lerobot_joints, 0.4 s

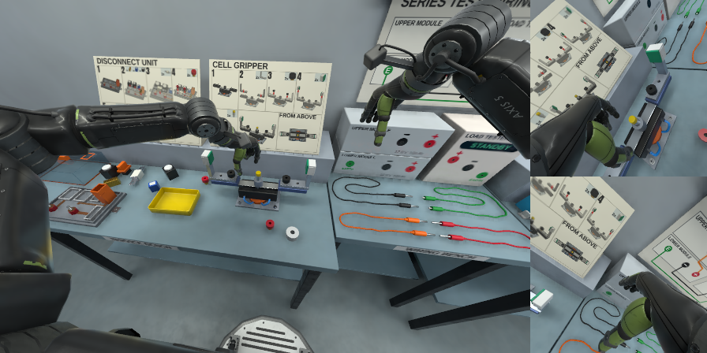R joints 96 41 -64 94 -112 95 -133, 555 -200 302, 0 0 -100, 100 0 0, 96, tips 15 -12 123, 21 106 124, 4 106 125, -13 107 122, -28 104 102. L joints 107 46 -105 106 81 -53 36, 520 127 164, 0 0 -100, -86 51 0, 38, tips 15 -10 124, 15 -84 125, 7 -43 73, -10 -42 64, -21 -39 59. Torso joints 410. Base. Camera 106 11 533, 71 11 -70, 15 -99 0
{"right_j1.pos": 96.2, "right_j2.pos": 41.2, "right_j3.pos": -64.3, "right_j4.pos": 94.1, "right_j5.pos": -112.4, "right_j6.pos": 95.5, "right_j7.pos": -133.4, "right_grip.pos": 100, "right_thumb_x.pos": 15.0, "right_thumb_y.pos": -12.0, "right_thumb_z.pos": 123.1, "right_index_x.pos": 21.1, "right_index_y.pos": 105.7, "right_index_z.pos": 124.2, "right_middle_x.pos": 4.0, "right_middle_y.pos": 106.2, "right_middle_z.pos": 125.3, "right_ring_x.pos": -12.5, "right_ring_y.pos": 106.7, "right_ring_z.pos": 121.6, "right_little_x.pos": -28.1, "right_little_y.pos": 104.4, "right_little_z.pos": 102.2, "left_j1.pos": 107.4, "left_j2.pos": 45.9, "left_j3.pos": -104.6, "left_j4.pos": 106.3, "left_j5.pos": 80.6, "left_j6.pos": -52.7, "left_j7.pos": 35.7, "left_grip.pos": 40, "left_thumb_x.pos": 15.3, "left_thumb_y.pos": -10.2, "left_thumb_z.pos": 124.2, "left_index_x.pos": 15.2, "left_index_y.pos": -84.3, "left_index_z.pos": 125.4, "left_middle_x.pos": 6.6, "left_middle_y.pos": -43.0, "left_middle_z.pos": 73.1, "left_ring_x.pos": -9.9, "left_ring_y.pos": -41.5, "left_ring_z.pos": 63.9, "left_little_x.pos": -21.4, "left_little_y.pos": -39.0, "left_little_z.pos": 58.7, "t1.pos": 410.0, "forward.pos": 0.0, "left.pos": 0.0, "turn_left.pos": 0.0}

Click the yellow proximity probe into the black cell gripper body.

{"right_j1.pos": 96.3, "right_j2.pos": 41.0, "right_j3.pos": -64.3, "right_j4.pos": 93.9, "right_j5.pos": -112.4, "right_j6.pos": 95.5, "right_j7.pos": -133.5, "right_grip.pos": 100, "right_thumb_x.pos": 14.9, "right_thumb_y.pos": -11.9, "right_thumb_z.pos": 123.1, "right_index_x.pos": 21.1, "right_index_y.pos": 105.6, "right_index_z.pos": 124.2, "right_middle_x.pos": 3.9, "right_middle_y.pos": 106.2, "right_middle_z.pos": 125.3, "right_ring_x.pos": -12.6, "right_ring_y.pos": 106.7, "right_ring_z.pos": 121.6, "right_little_x.pos": -28.2, "right_little_y.pos": 104.3, "right_little_z.pos": 102.2, "left_j1.pos": 117.2, "left_j2.pos": 60.7, "left_j3.pos": -104.1, "left_j4.pos": 114.2, "left_j5.pos": 83.5, "left_j6.pos": -64.1, "left_j7.pos": 40.2, "left_grip.pos": 42, "left_thumb_x.pos": 15.4, "left_thumb_y.pos": -8.7, "left_thumb_z.pos": 124.1, "left_index_x.pos": 15.3, "left_index_y.pos": -85.2, "left_index_z.pos": 125.4, "left_middle_x.pos": 6.6, "left_middle_y.pos": -43.5, "left_middle_z.pos": 74.2, "left_ring_x.pos": -9.8, "left_ring_y.pos": -40.3, "left_ring_z.pos": 65.4, "left_little_x.pos": -21.4, "left_little_y.pos": -38.8, "left_little_z.pos": 59.0, "t1.pos": 409.0, "forward.pos": 0.0, "left.pos": 0.0, "turn_left.pos": 0.0}
